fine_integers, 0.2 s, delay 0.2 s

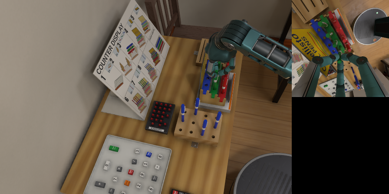R 478 -18 184, -1 0 -100, -76 65 1, 8, tips 0 -12 152, 10 6 151, -12 7 152. Base. Camera 261 578 936, 40 -41 -82, -81 -58 -11
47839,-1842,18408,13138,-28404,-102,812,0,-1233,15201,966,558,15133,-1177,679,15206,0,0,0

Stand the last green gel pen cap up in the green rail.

47764,-1923,15746,13084,-28307,-93,0,0,-711,14920,637,370,14943,-534,84,14815,-1,0,0
